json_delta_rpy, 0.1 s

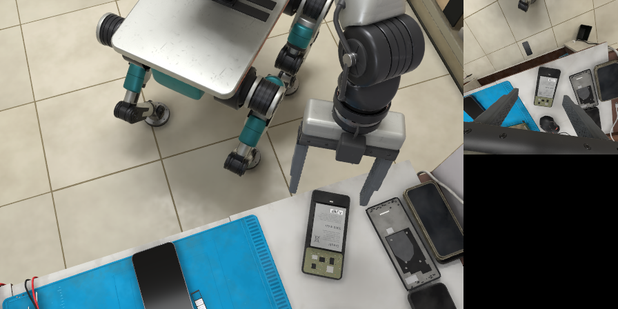R 500 471 109, 27 8 -96, -28 96 0, 99. Camera 780 444 814, -34 -18 -92, -45 89 0

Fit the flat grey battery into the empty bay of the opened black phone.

{}
